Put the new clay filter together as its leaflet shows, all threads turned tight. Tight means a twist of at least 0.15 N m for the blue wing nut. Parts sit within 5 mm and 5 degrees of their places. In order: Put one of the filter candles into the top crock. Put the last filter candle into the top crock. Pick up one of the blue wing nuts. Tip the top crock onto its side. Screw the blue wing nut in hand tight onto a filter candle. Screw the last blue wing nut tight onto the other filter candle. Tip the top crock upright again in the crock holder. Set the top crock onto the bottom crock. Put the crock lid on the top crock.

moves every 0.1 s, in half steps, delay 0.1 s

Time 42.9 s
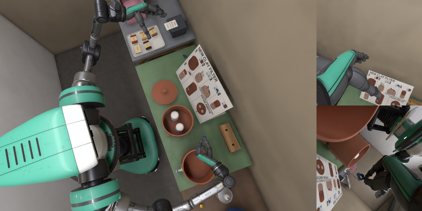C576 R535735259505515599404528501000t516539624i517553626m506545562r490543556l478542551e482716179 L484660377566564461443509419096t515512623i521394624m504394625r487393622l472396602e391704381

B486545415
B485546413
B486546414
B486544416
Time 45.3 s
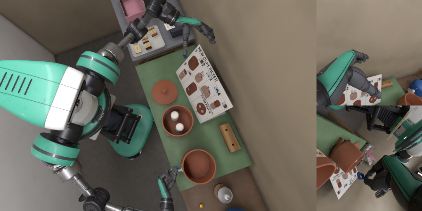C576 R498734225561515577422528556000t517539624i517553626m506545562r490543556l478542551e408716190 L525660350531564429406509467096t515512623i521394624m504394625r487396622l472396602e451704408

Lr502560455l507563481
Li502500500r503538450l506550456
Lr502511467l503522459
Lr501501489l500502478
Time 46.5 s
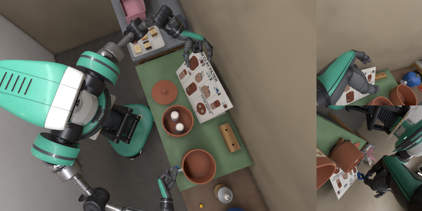C576 R498735225561516577422528556000t517539624i517553626m506545562r490543556l478542551e408716190 L525671334517563424404493473067t515496624i524416625m506412625r490459567l479461560e452699408

Rt502510497i501487495 L482552397494512523500t500495500i500504500m500505500e531482481
L478548398498512522500t500496500i500502500m500505500
L473546392499514520500t500501500i500501500m500501500r500500499
L467544392503514518500t500491499i500504499m500505499r500500498l500499499
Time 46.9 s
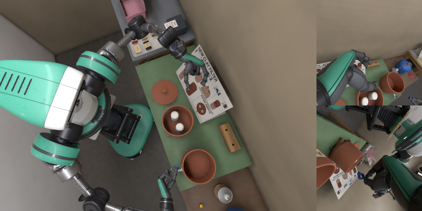C576 R498734225561516577422528556000t516538624i516552626m506545562r490543556l478542551e408716190 L521682313500562422404477482051t515487624i524422625m506421625r490459567l479461560e461700401

L457542395504514517500t500498500i500501500m501501500r500500499
L452542398507514516500t500493500i500504500m500504500
L447542401509512515500t500502500i500499500m500499500r500500501
L443544406513512513500i500499500m500499500
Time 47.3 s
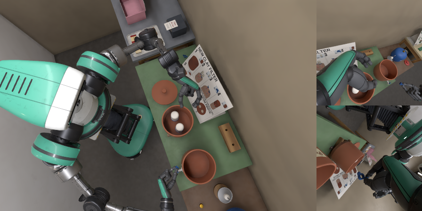C576 R498734225561516577422528556000t516538624i516552626m506545562r490543556l478542551e408716190 L512690293485564425406466489043t515482624i524424625m506424625r490459565l478460559e472705387

L436546411514512511500
L432548416515512510500
L428552420519510508500
L425556428523510506500
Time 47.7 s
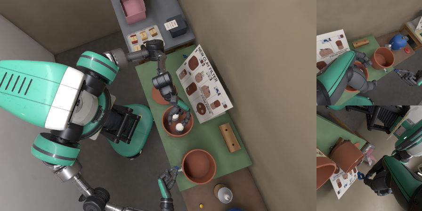C576 R498735224561516577422528556000t516538624i516552626m506545562r490543556l478542551e408716190 L500699278476569432408461493047t515484624i524423625m506422625r490459566l478460559e477707376

L423564436527508502500
L424572448530506499500e517494436
L427578460534504494500e518472450
L434582476536502491500e519450458
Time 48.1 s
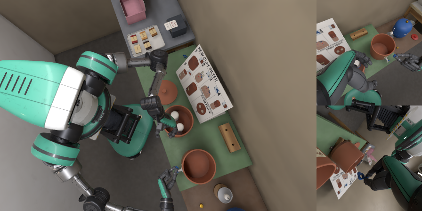C576 R498735224561515577422528556000t516538624i516552626m506545562r490543556l478542551e408716190 L485712265472580447408461491047t515484624i524423625m506422625r490459566l478460559e481708361

L447584492537500487500e518442466
L461580509537498484500e515440469
Rt501511496 L477576525535494482500e510442472
L491570536535492480500e508448475
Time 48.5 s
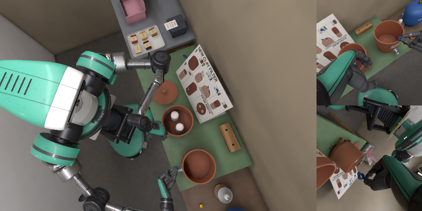C576 R498735224561515577422528556000t516538624i516552626m506545562r490543556l478542551e408716190 L475729264479593468405473482047t515484624i524423625m506422625r490459566l478460559e484698354

L504560545532490477500e503448477
L514552553532490474500e502448478
L526544560530488473500e502446488
L530534561526488475500e497448487
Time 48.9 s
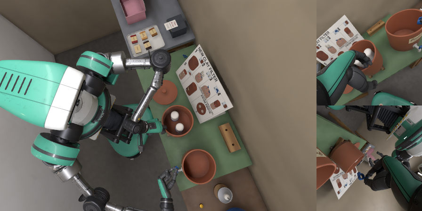C576 R498735225561515577422528556000t516539624i516552626m506545562r490543556l478542551e408716190 L476743275499600491404496471047t515484624i524423625m506422625r490459566l478460559e485685349

L529522553521490478500e496452489
L522512539516494484500e496462492
L512506520e496480492
L503502505503498497500
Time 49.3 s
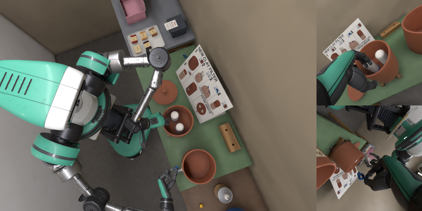C576 R498735224561515577422528556000t516539624i516552626m506545562r490543556l478542551e408716190 L482747284512599503407512466047t515484624i524423625m506422625r490459566l478460559e485678348

hold
hold
R487510503501504498500 L503504497498500509500t500499500i500501500m500501500e497488503
R475522505504508498500 L504514493494500516500t500495500i500505500m500505500e498482512
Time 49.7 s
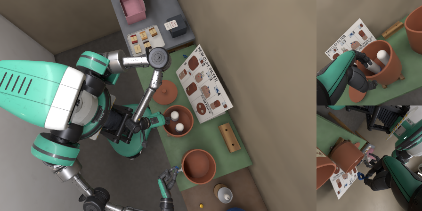C576 R498735224561515577422528556000t516539624i516552626m506545562r490543556l478542551e408716190 L482747285513599505407514465047t515484624i524423625m506422625r490459566l478460559e485677347

R462536508507512498500 L505526491492500519500e498494512
R457542508507516498500 L504540493493500518500t500496500i500505500m500505500
R451546509507516498500 L504550495t500496500i500504500m500505500
R451546509508516496500 L501558498i500504500m500505500
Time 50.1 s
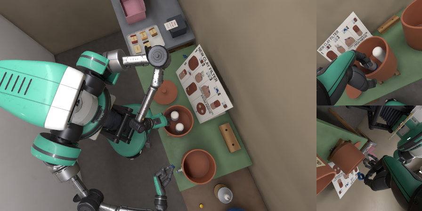C576 R492741226567512573427527563000t516539624i516552626m506545562r490543556l478542551e397721187 L483753283502600501406502465038t515480624i524428625m506427625r490459566l478460559e485676349

R450548510510516498500 L500552500t500497500i500504500m500505500
R453546510510518498500 L499538502t500497500i500504500m500505500
R451548512508518496500 L499520502t500496500i500504500m500505500
R451546512508516496500 Li500504500m500505500
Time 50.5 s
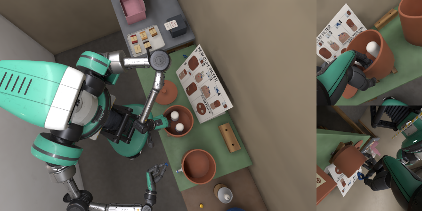C576 R482751228577506564437523574000t516539624i516552626m506545562r490543556l478542551e378726184 L483763283500600500406500465027t515476624i524433625m506434625r490459566l478460559e485683348

R450548510508516496500 Lt500496500i500504500m500505500
R453546510508518496500 L498502499t500496500i500504500m500505500
R453548510510518498500 Lt500496500i500504500m500505500
R454546511508516499500 Lt499496500i500504500m500505500
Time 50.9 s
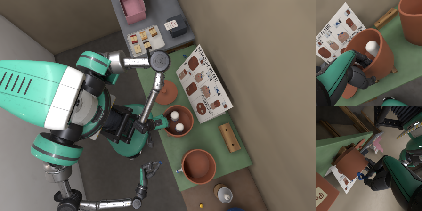C576 R473760230584501554447521582000t515539624i516552626m506545562r490543556l478542551e365728185 L483763283500600500406501465017t516472624i524438625m506440625r490459566l478460559e485683347

R461538509507514498500 Lt499496500i500505500m500501500
R472526505504510498500 Lt500496500i500505500m500500499
R485516503 Lt500496500i499500500
R494506501501502498500 Lt500496500i500499499
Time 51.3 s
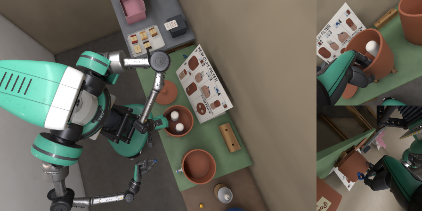C576 R466767231588498547454518587000t515539624i516552626m506545562r490543556l478542551e359728186 L483763283501600500406501465011t515468624i524442626m506441626r490459566l478460559e485683347

Lt500496500
Lt500496500
Lt500496500i500499500
Lt500496500
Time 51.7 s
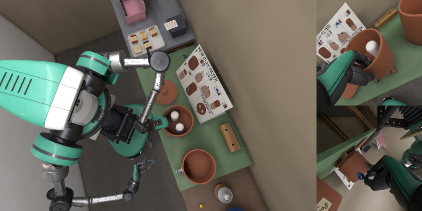C576 R465767231589497546455518588000t515539624i516552626m506545562r490543556l478542551e358728186 L483763283501600500406501465007t515463624i524440625m506441625r490459566l478460559e485683347

Lt500495498i499502500m500503499
Lt502482492i498509497m499509496r500500498l501500499
Lt504471485i497515495m499515493r500500497l501500497
L500500500499500502500t504468482i497516493m499516491
L502486501495500509500t504468483m499516492r500500497
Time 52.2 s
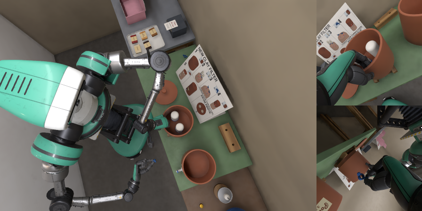C576 R465767231589498546455518588000t515539624i516552626m506545562r490543556l478542551e358728186 L483763283500600500406500465003t515460623i523442625m506442625r490459564l479460558e485683347

L504472501492500516500r500500497l500500498e498482537
L509452502490500525500l500500498
L509438502489500529500m499517491r500500497l500499498e493484565
L506434502486500533500
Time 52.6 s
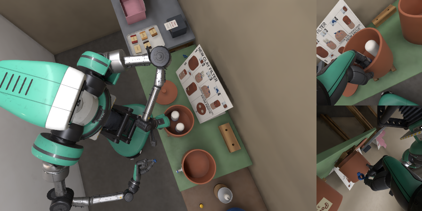C576 R466768231589498546455517588000t515539624i516552626m506545562r490543556l478542551e358728186 L484760283490599497407489465002t515458623i522442625m505442625r490459561l479460555e485681353

L507428504485500534500t504470484m501518490r500499497l500499498
L510434503485500534500
L510444503486500535500
L510458503488500534500t505471484i499517493m503519489r499499498l500499498
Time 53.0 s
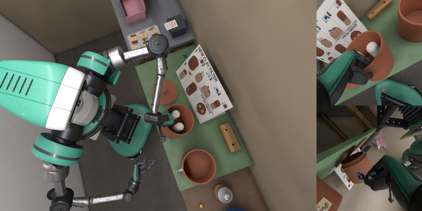C576 R466767231589498546455518588000t515539624i516552626m506545562r490543556l478542551e358728186 L485749284467594488412465467002t514458623i522441625m502441625r490458558l479459553e483680365

L510460503486500533500
L509464502486500533500
L507468504485500534500t502474486i496520492r500499499
L507476504486500533500t503472484i495519492m497518490
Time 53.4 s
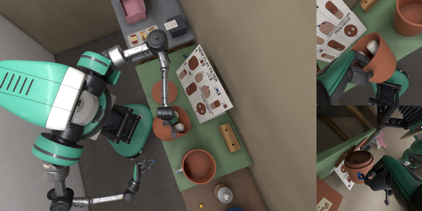C576 R466768231589498546455517588000t515539624i516552626m506545562r490543556l478542551e358728186 L486743284446582480423442472001t517456622i525439626m508440626r490458556l478458551e481681371

L512482505487500531500
L524498509490500525500
L535508514492498519500
L544510519494498513500
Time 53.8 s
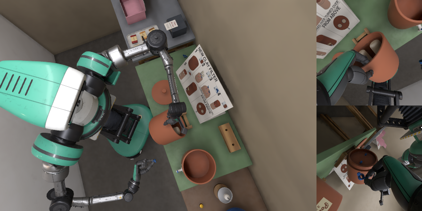C576 R465767231589498546455517588000t515539624i516552626m506545562r490543556l478542551e358728186 L487741284429566474439424477000t517453621i524438626m512438627r490457556l478458551e481685373

L547508521494500513500
L550510521494500513500e501508496
L553514521494500513500e503508490
L553518521495500512500
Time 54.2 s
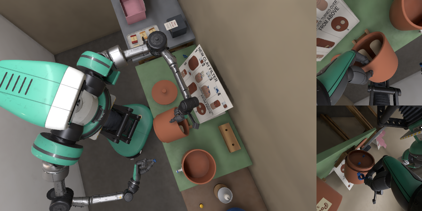C576 R465767231589498546455518588000t515539624i516552626m506545562r490543556l478542551e358728186 L496742288423557471447418481000t516453621i524438626m511438626r490457556l478458551e481688373

L550522521495500512500
L547526518497500513500
L544528516497500513500
L537526512497500510500
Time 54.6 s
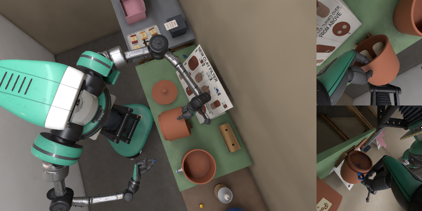C576 R465767232589498546455518588000t515539624i516552626m506545562r490543556l478542551e358728186 L507745292418548470455412484000t515453621i524439626m511438626r490457556l478458551e482690370

L525520508496500507500
L509512502
hold
L498506499
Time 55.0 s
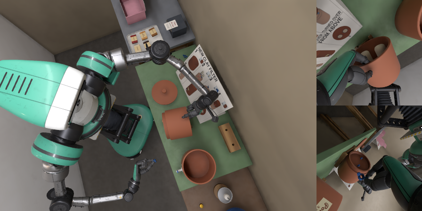C576 R465767231589498546455518588000t515539624i516552626m506545562r490543556l478542551e358728186 L513748294415542469460409486000t514453621i523439626m511439626r490457556l478458551e483693365

hold
Lt507475485
L499502502
L497496503
L498494506
L498492512
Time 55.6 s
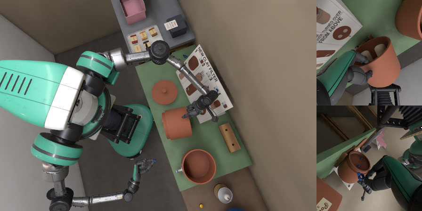C576 R465768231589498546455518588000t515539624i516552626m506545562r490543556l478542551e358728186 L513748294415542469460409486000t515453621i524439626m511438626r490457556l478458551e483693365

L499492514t508475486
L499492517
L499496514
L500502513
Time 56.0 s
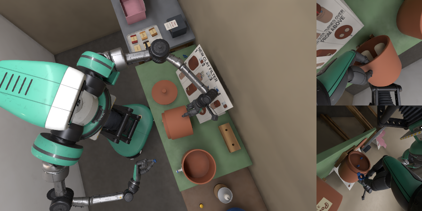C576 R465767231589498546455517588000t515539624i516552626m506545562r490543556l478542551e358728186 L513748297415542469460409486000t515452621i524438626m511437627r490457556l478458551e483693368

L500506510
L499512507
L496512505
hold
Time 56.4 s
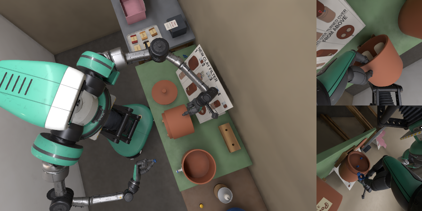C576 R465767231589498546455518588000t515539624i516552626m506545562r490543556l478542551e358728186 L514749298415542468460409486000t516453621i524439626m511438626r490457556l478458551e482693368

hold
L500492500500500500500
hold
L500494500m494521489
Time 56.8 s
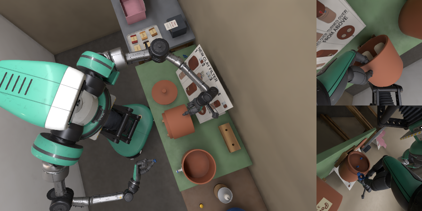C576 R465768231589498546455517588000t515539624i516552626m506545562r490543556l478542551e358728186 L514749298415542468461409486000t516453621i524438626m511438627r490457556l478458551e482693368

hold
hold
L500492500500500500500
hold
hold
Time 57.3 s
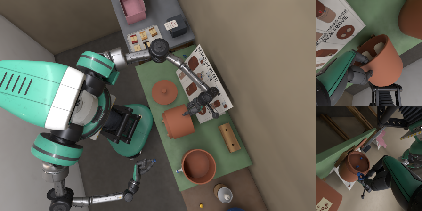C576 R465767231589498546455517588000t515539624i516552626m506545562r490543556l478542551e358728186 L514749298415541468461409486000t516452621i524438626m512438627r490457556l478458551e482693368

Lt508476486m493522488
L499492502500500500500
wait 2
L502494501
L500500500t507479489i497517494m494521489
L496508502501500498500t503491496i499507498m497508497
L492516504503502497500t500501500i500499500m500499500
L490516502
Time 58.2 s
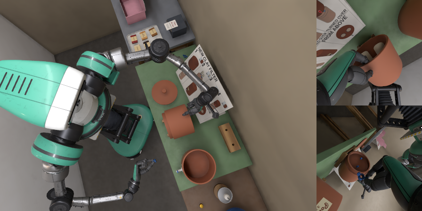C576 R465767231589498546455518588000t515539624i516552626m506545562r490543556l478542551e358728186 L514749298415541467461409486000t516453621i524438626m512438627r490457556l478458551e482694368

L489516501t500501500i500498500m501498500
Lt500501500i500498500m501498500
Lt500502500i499496500m501496500
Li499496500
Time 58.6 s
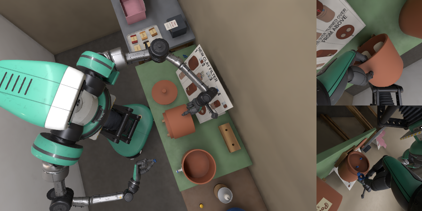C576 R465767231589498546455518588000t515539624i516552626m506545562r490543556l478542551e358728186 L513750298415542468460409486007t516457622i524435626m512434627r490457556l478458551e482694368

Lt500501499m500498499
Li500501500
Li500503500
hold
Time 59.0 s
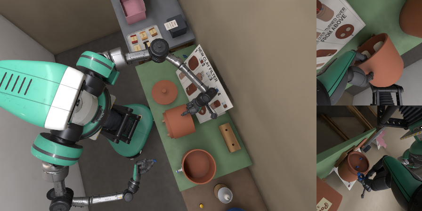C576 R465767231589498546455518588000t515539624i516552626m506545562r490543556l478542551e358728186 L513751298415542469460409486012t516460621i524434626m512432626r490457556l478458551e482694368

L502502501
L517504501t500498499
L537506502
L550506508t500496499
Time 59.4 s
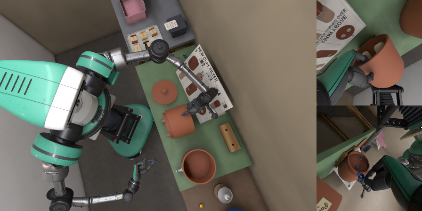C576 R465767231589497546455518588000t515539624i516552626m506545562r490543556l478542551e358728186 L516751298415542469460409486013t515462622i524435626m512432626r490457556l478458551e483695365

L555506515t501494499
L557504519t501493498
L555502522t502491497
L537502515t502489496
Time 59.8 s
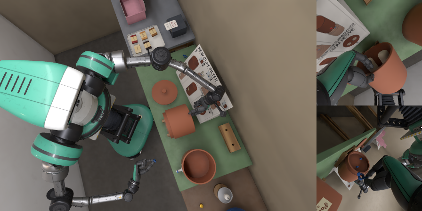C576 R465767231589498546455518588000t515539624i516552626m506545562r490543556l478542551e358728186 L525751301415542469461409486015t515464623i524436626m512432626r490457556l478458551e484695358

L518502507501500498500t501496499m500501501r500500501l500500501
Lt499507503i500501500m498503500r500502504l500502504
Lt499512504m496504499r500501504l500501503
Lt499511504r500502506l501502505
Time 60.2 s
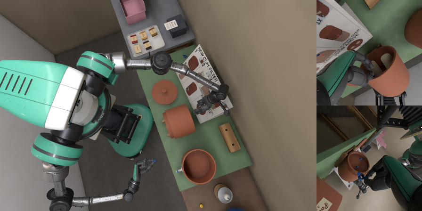C576 R465767231589498546455518588000t515539624i516552626m506545562r490543556l478542551e358728186 L529752302415542469460409485009t516459622i524436626m511433626r490458558l478459553e485696352

Lt499507502m497502500l500500503
Lm498501500r500501502
Lt509498500i501491501m499498501r500501501l500501501
Lt534482494i502465499m500483504r500503513l501501502
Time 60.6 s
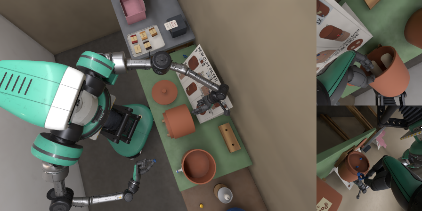C576 R465767231589498546455518588000t515539624i516552626m506545562r490543556l478542551e358728186 L529752302415543469460409485017t515468624i524436626m507436626r490460563l478460557e485696352

Lt548464480i502444490m500451502r498487543l499498526
Lt540449464i501439476m498425484r493438555l490468546
Lt510445456i500456474m497433474r492396522l483429534
Lt492460466i500475480r495414496l483421502
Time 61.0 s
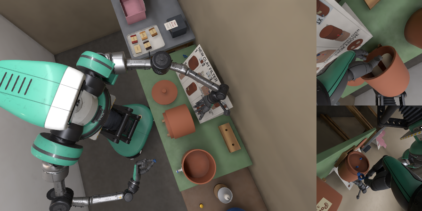C576 R465767231589498546455518588000t515539624i516552626m506545562r490543556l478542551e358728186 L529752302415543469460410485038t568427599i526374612m506373623r486427619l477446596e485696352

Lt492481483i500493494m499491492l490455489
Lt494495497i497507507m500505505r500490492l499488493
Lt498511508i492532523m499539520r500512508l500502502
Lt491525513i491563527m500584506r503561515l502527512
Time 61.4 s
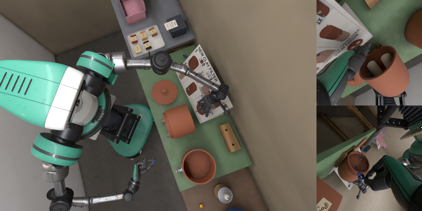C576 R465767231589498546455518588000t515539624i516552626m506545562r490543556l478542551e358728186 L529752302415543469460410485019t557400578i523370610m504362616r483363605l462386593e485696352

Lt481539510i494578516m501593470r506594486l511565499
Lt469546498i499562503m502563450r507579454l515571471
Lt474534495i501530497m502522460l510546459
Lt483520494i500508498l506513471
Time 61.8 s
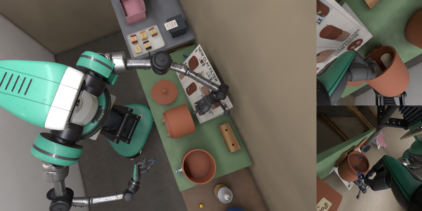C576 R465767231589498546455518588000t515539624i516552626m506545562r490543556l478542551e358728186 L529752302415543469460410485000t530448584i517447626m506456579r490460576l475461573e485696352

Lt494505497i500503499r500501493l503501490
Lt498502498i500504499r500500495l501500495
R501502521507500504500 L496510502t498501499m500500499l501499496
R500506547515500507500 L493526505501500498500t498502499
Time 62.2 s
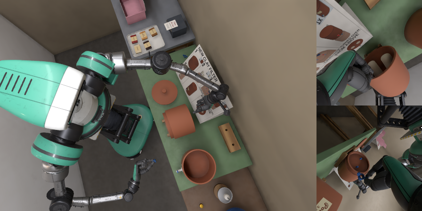C576 R465768232589498546455516588000t515539624i516552626m506545562r490543556l478542551e358729187 L529752302415543469460410485000t523455581i517451625m506457575r490460567l478462561e485696353

R500510578524502509500 L491542508503500497500
R502510595531502510500 L488552511502500494500t499500500
R500512607537502512500 L485558511502500491500
R500514609535502514500 L484560513503498490500e492510538
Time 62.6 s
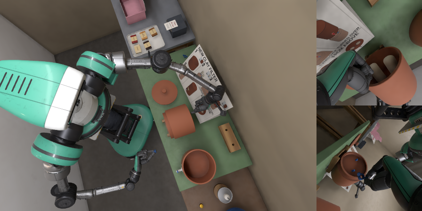C576 R466770250590495544456495589000t515539624i516552626m506545562r490543556l478542551e359738193 L527762304417546469457411484000t521456580i517452625m506457574r490460566l478461560e484700357

R500514609535500514500 L481558513505500488500
R500514609535500514500 L483556514506500487500
R502514608537502512500 L485548511505500488500
R502514608535502514500t501510497 L490538510503498490500
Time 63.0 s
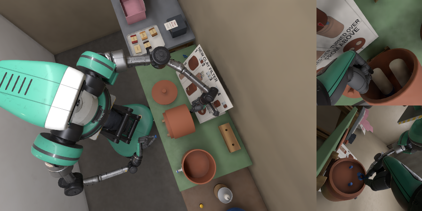C576 R466772272591492542458469585000t515539624i516552626m506545562r490543556l478542551e361748206 L523774307421554471450416481000t521456580i517452625m506457574r490460566l478461560e482701364

R512510593529502511500 L493520505
R525506573524500509500
R533504545516500506500
R533502522510500503500
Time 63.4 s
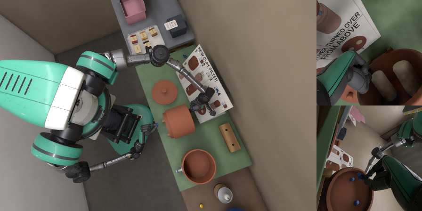C576 R470774286591491540461453579000t515538624i516552626m506545562r490543556l478542551e365754216 L523777308422556471448417480000t521456580i517452625m506457574r490460566l478461560e482702366

R522500508
hold
hold
hold
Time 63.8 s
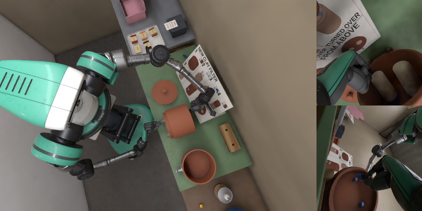C576 R474774288591490539461450578000t515538624i516552626m506545562r490543556l478542551e369756220 L523777307422556471448417480000t521456580i517452625m506457574r490460566l478461560e482702366

R500500500
L497504500
L493512499
L487518497
L485520496
